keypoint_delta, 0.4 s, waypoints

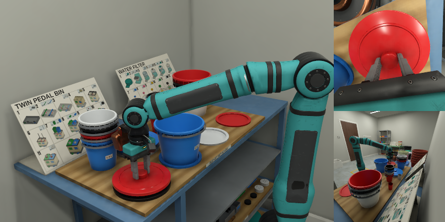R -117 657 1073, 0 100 0, -69 0 -72, 42. Camera 722, -2 37 93, 100 4 0

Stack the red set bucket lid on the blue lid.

R499350504491500490510500511
